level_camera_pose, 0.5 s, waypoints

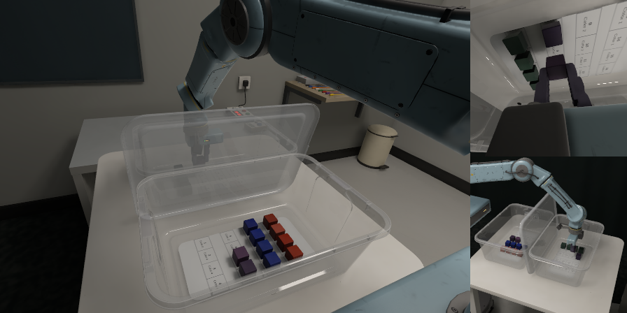R -94 370 631, -1 100 3, 92 0 39, 25. Base. Camera 441, 3 49 87, 100 -6 0
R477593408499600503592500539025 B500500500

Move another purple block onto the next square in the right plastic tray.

R477598407499600503592500538000
